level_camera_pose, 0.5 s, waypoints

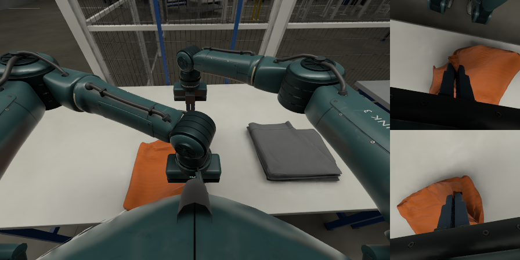R -17 396 448, -1 100 1, 100 1 1, 3. L -4 395 157, 0 100 0, -100 0 0, 5. Base. Head 0 48. Camera 1360, 0 74 67, 100 0 0
R496599362499600501600501501003 L499599289500600500400500500005 B500500500 E500500

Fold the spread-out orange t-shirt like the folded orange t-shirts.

R496599362499600501600501501000 L499599289499600500400499500004 B500505500
